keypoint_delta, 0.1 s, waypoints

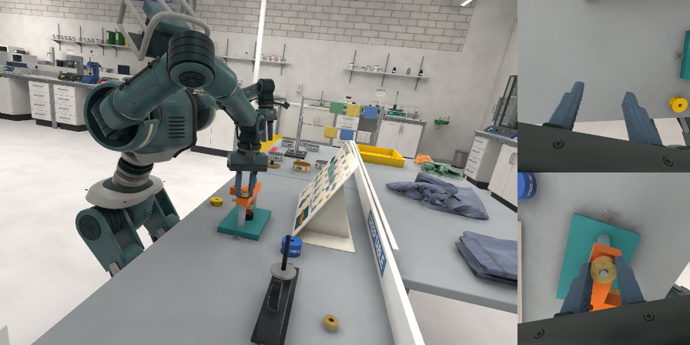R -8 315 853, 0 100 0, -96 0 -29, 28. L 60 213 1252, 15 99 -8, -47 0 -88, 48. Base. Camera 448, 3 28 96, 99 -11 0

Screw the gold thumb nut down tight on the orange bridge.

R501500500491500496510500503 L499501501503499498503499498 B500500500
